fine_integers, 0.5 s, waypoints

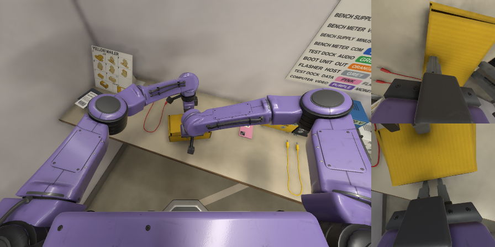R 458 -25 87, 31 3 -95, 10 -100 0, 24. L 584 -13 82, -5 -1 -100, -99 -10 5, 0. Base. Head 0 56. Camera 119 0 686, 56 0 -83, 0 -100 0
45781,-2484,8712,-30881,-1529,-4888,2376,58401,-1279,8243,23009,-20743,-489,0,0,0,0,-9,9779

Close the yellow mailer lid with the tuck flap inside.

49366,-2136,8952,-30908,-1534,-4773,2377,58474,-1186,7778,23020,-20693,-552,0,9,-1,-9,-26,9770
